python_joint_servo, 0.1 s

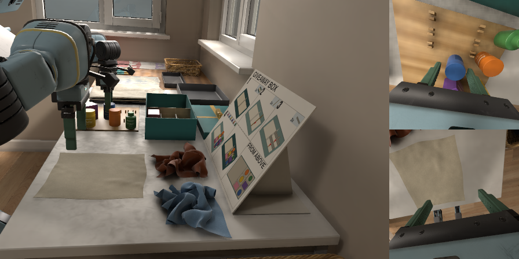R joints 139 43 -82 125 108 -98 84, 402 -158 150, 0 0 -100, 0 -100 0, 110. L joints 136 77 -96 124 94 -92 47, 419 367 60, 0 0 -100, 0 -100 0, 62. Torso joints 265. Base. Camera 552 -887 444, 15 92 -35, 99 -14 7
right.servo_j([2.419, 0.749, -1.425, 2.187, 1.881, -1.714, 1.474])
right.gripper.move(0.110)
left.servo_j([2.373, 1.351, -1.681, 2.172, 1.640, -1.604, 0.822])
left.gripper.move(0.062)
torso.move(0.265)
base.move(0.000, 0.000, 0.000)

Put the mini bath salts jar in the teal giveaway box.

left.servo_j([2.373, 1.351, -1.680, 2.172, 1.640, -1.604, 0.831])
left.gripper.move(0.059)
